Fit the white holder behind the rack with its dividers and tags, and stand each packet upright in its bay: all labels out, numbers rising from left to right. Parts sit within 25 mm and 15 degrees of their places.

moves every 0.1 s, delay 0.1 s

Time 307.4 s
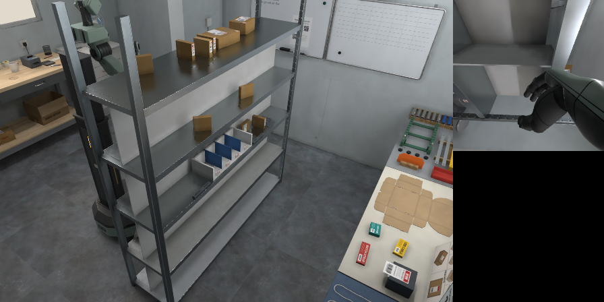C536 R360697702462555426578475442048t519523648i531589650m508590650r487549579e354755762

R525546533509498499500
R524546532509498499500
R523547532509498499500
R520549532509499500500
R518550531509500500500
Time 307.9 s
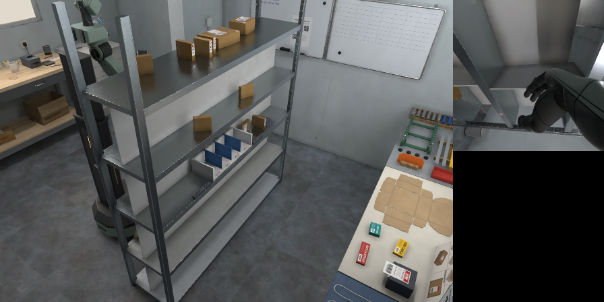C536 R373724721466566433580483442048t519523648i531589650m508590650r487549579e345770781

R516551530509500500500
R514552529509500500500
R513553528509500501500
R513554527508499501500
R514554526508499501500
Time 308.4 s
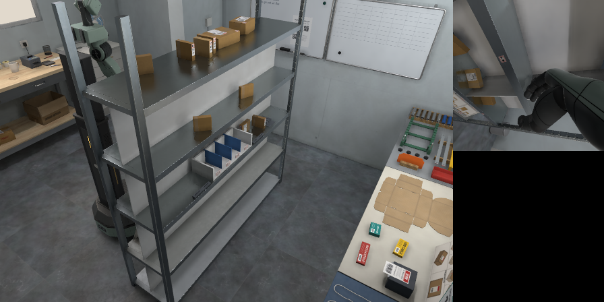C536 R382753738465576445580493440048t519523648i531589650m508590650r487549579e329780793

R517554524507499501500
R520555522506497501500
R523554520505496500500
R526553518504495500500
R531551514502493500500
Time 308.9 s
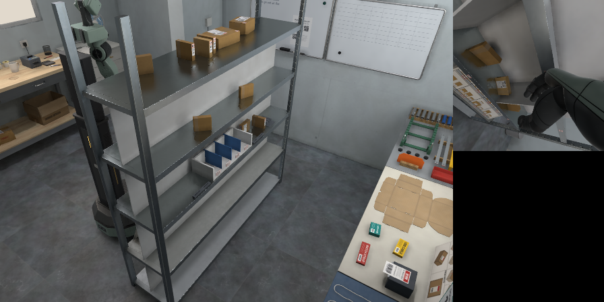C536 R392784751464580452582502442048t519523648i531589650m508590650r487549579e317785798

R536549511501491499500
R541546508500490498500
R545543504499489498500
R548539498499488498500
R550534492498487498500
